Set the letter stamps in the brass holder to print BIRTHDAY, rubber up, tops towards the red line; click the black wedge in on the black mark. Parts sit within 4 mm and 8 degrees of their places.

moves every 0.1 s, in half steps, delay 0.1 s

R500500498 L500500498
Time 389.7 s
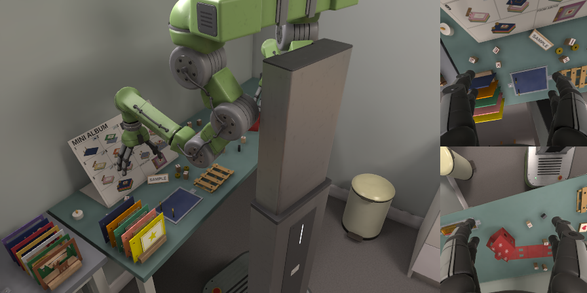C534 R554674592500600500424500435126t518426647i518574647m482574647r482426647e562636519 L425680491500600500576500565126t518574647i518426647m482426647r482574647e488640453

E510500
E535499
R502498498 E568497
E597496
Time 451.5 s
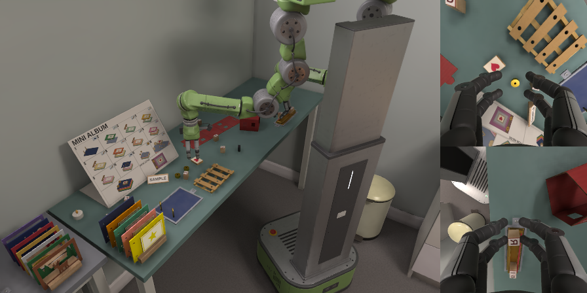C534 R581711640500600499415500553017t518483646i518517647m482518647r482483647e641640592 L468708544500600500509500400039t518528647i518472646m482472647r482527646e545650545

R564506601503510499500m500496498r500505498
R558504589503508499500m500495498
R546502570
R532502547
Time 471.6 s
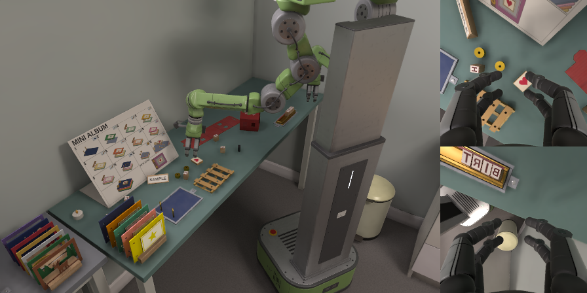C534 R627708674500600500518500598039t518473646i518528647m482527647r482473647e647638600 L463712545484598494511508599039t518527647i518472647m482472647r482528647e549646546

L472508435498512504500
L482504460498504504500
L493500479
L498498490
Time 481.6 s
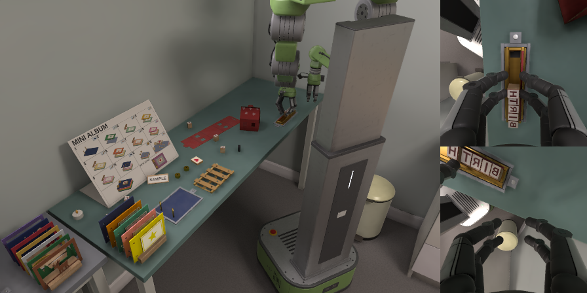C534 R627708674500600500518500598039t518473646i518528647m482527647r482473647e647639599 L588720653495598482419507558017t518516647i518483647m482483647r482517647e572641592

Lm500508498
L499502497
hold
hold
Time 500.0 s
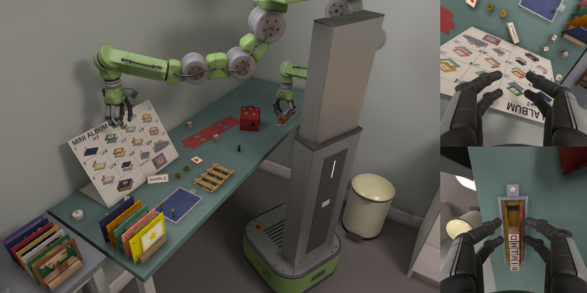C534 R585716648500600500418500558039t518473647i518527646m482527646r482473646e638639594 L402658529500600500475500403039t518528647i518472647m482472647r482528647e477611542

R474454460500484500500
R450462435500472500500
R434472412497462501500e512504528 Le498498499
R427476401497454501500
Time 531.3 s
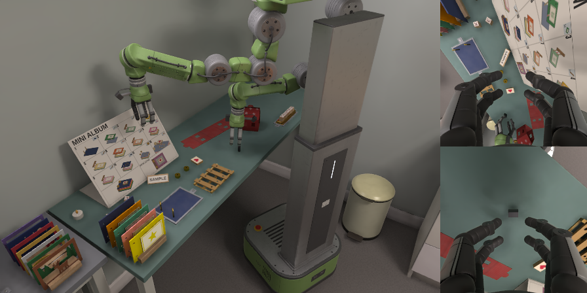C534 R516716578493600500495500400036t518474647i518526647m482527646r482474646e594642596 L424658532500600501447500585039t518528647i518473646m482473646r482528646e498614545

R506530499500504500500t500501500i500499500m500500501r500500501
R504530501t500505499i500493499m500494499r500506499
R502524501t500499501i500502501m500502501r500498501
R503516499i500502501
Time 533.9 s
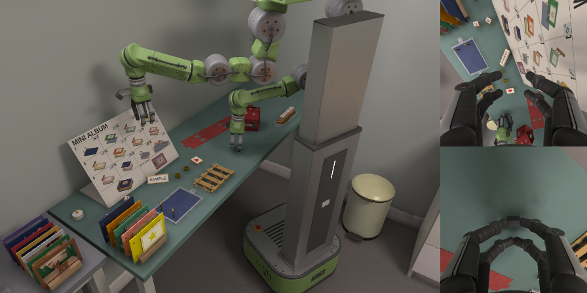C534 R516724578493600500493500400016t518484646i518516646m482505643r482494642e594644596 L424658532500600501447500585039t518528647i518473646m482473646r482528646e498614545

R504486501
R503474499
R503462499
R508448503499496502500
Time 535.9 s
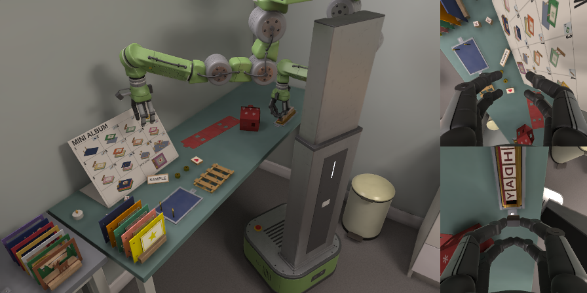C534 R577712635495600493581500442016t518484646i518516646m482505643r482494642e642646594 L424658532500600501447499585039t518528647i518473646m482473646r482528646e498614545

R515502517
R507500507
hold
hold
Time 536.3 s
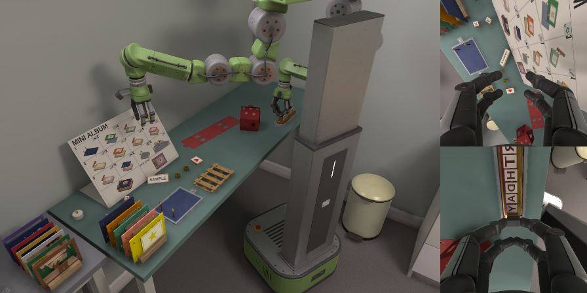C534 R578712638495600494582501442016t518484646i518516646m482505643r482494642e642646593 L424658532500600501447499585039t518528647i518473646m482473646r482528646e498614545

hold
hold
R500500500501500498500t500523489i500468484m500480488r500520489
R498502499t500533479i500455469m500467474r500533475
R498506499501500498500t500535478i500453466m500465472r500535473
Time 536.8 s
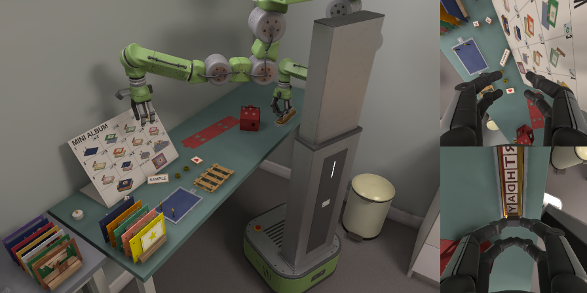C534 R578713638496600495582500442014t518485646i518516646m482505642r482495642e641646594 L424658532500600501447499585039t518528647i518473646m482473646r482528646e498614545

R500510500t500536477i500452465m500464472r500536472
R500514500t500535478r500535473
R500516500
R503520499
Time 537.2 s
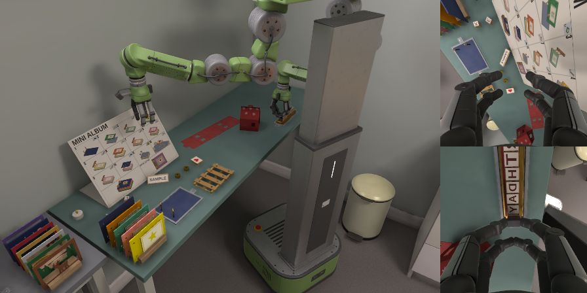C534 R577715638497600495582500442014t518486646i518516646m482504642r482495642e641647594 L424658532500600501447499585039t518528647i518473646m482473646r482528646e498614545

R503524499
R503524499
R503520499
R502514501
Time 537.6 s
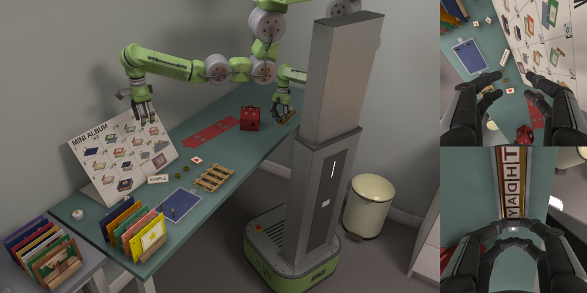C534 R577720638497600495582500442014t518486646i518516646m482504642r482495642e641648595 L424658532500600501447499585039t518528647i518473646m482473646r482528646e498614545

R503512502
R503510499
R503508499
R503510499
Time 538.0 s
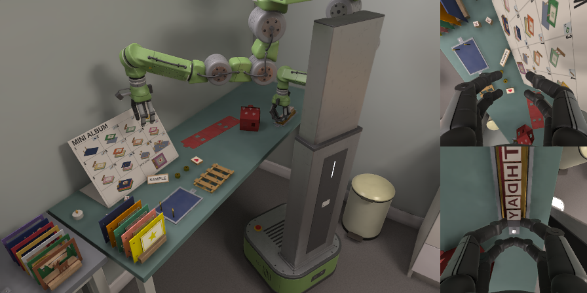C534 R577722638496600495582500442014t518486646i518516646m482504642r482495642e640648595 L424658532500600501447499585039t518528647i518473646m482473646r482528646e498614545

R503512499
R504514498
R504514498e499510502
Re497510501
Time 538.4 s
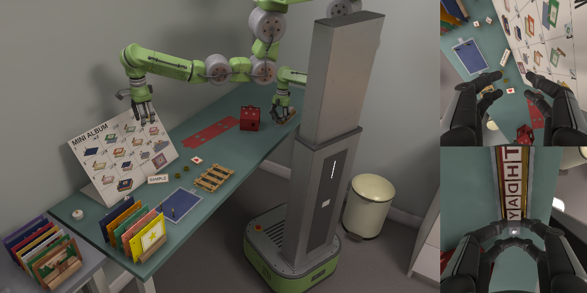C534 R577722638497600496582501442014t518486645i518516646m482504642r482495642e640649595 L424658532500600501447499585039t518528647i518473646m482473646r482528646e498614545

hold
hold
R504506498
R504500498t500527485i500461477m500472481r500528481
R503500499t500510496i500485495m500489495r500511495
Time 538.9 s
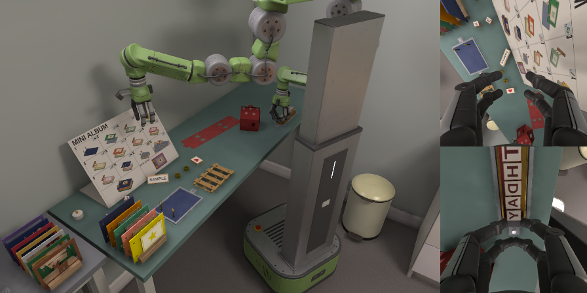C534 R578722638497600496582500442014t518486646i518516646m482505642r482495642e640649595 L424658532500600501447499585039t518528647i518473646m482473646r482528646e498614545

R503500499t500499500i500500501m500500501r500500501
Ri500501500m500501500r500499500
Rt500499499i500501499m500501499r500499499
Rt500499500i500502500m500501499r500499499
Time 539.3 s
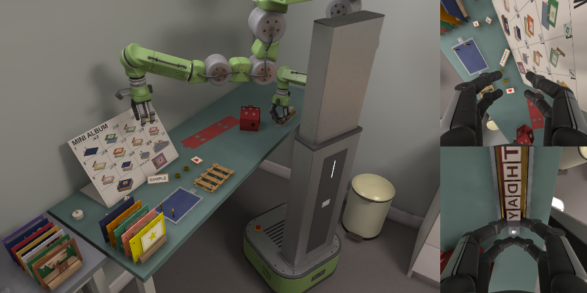C534 R578722638497600495582500442019t518483646i518518646m482507643r482493643e640649595 L424658532500600501447499585039t518528647i518473646m482473646r482528646e498614545

Rt500497500i500503500m500503500r500497500
Rt500497500i500504500m500502500
Ri500502500
Rm500507502r500493502
R503498499t500498501i500501501m500511503r500490503
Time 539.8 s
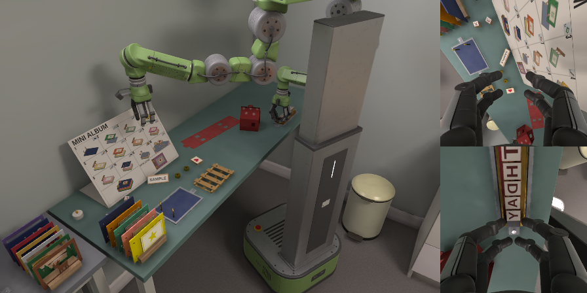C534 R578722638497600495582500442026t518480646i518521646m482509643r482490643e640649595 L424658532500600501447500585039t518528647i518473646m482473646r482528646e498614545

R503492499t500492501i500507501m500517503r500484503
R501484498t500491500i500509500m500515502r500485502
R500468500t500493500m500511501
R502454501
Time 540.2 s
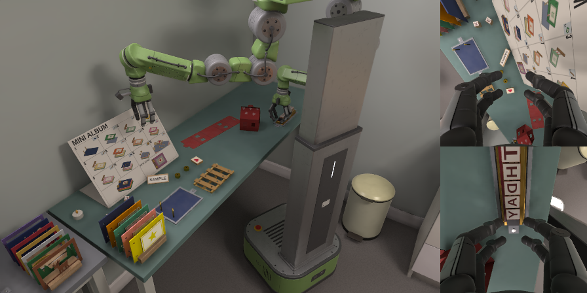C534 R578720638496600495582500442040t518472646i518528647m482526646r482474646e641648594 L424658532500600501447500585039t518528647i518473646m482473646r482528646e498614545

R503446499r500497500
R503444499t500499500m500502500
R503448499
R503458499
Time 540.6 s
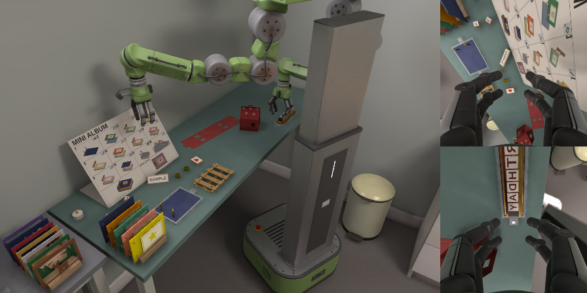C534 R577708638496600495582501442045t518470646i518531646m482530646r482470646e641645594 L424658532500600501447500585039t518528647i518473646m482473646r482528646e498614545

R502470501
R502482501
hold
R503498499
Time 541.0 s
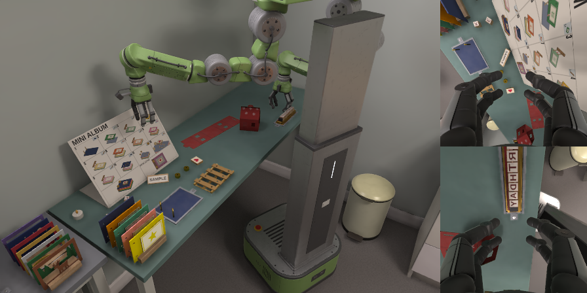C534 R578702638496600495582500442045t518470646i518531646m482530646r482470646e641644594 L424658532500600501447499585039t518528647i518473646m482473646r482528646e498614545

hold
hold
hold
hold
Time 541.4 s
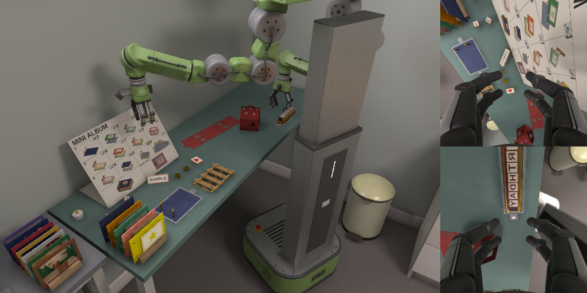C534 R578702638497600495582500442045t518470646i518531646m482530646r482470646e641644594 L424658532500600501447499585039t518528647i518473646m482473646r482528646e498614545

hold
hold
hold
hold
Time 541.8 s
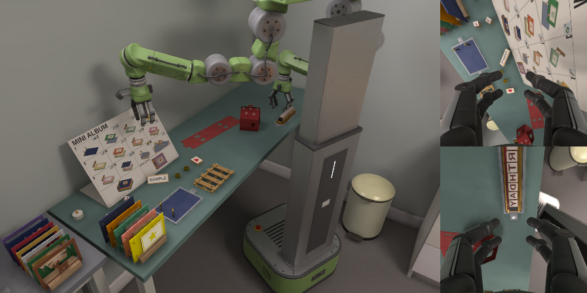C534 R578702638497600495582500442045t518470646i518531646m482530646r482470646e641644594 L424658532500600501447499585039t518528647i518473646m482473646r482528646e498614545

done
